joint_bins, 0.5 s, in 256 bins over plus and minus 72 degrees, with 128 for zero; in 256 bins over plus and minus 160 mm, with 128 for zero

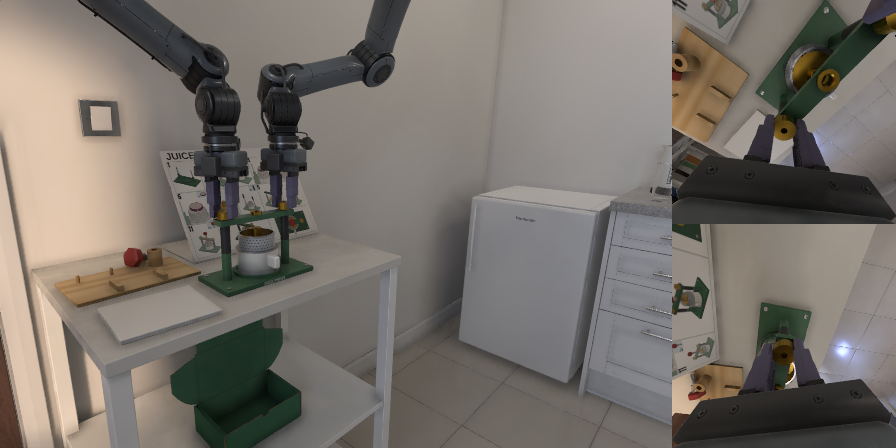R joints 39 27 -89 103 -74 -49 48, 251 -82 160, 0 0 -100, -93 -36 0, 29. L joints 68 14 -127 105 -53 -31 -63, 251 75 160, 0 0 -100, -87 -49 0, 29. Torso joints 748. Base. Camera -475 495 334, 68 -70 -24, -72 -70 1

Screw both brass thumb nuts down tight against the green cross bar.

129 128 128 128 128 129 233 0 129 127 127 128 128 129 25 0 127 128 128 128
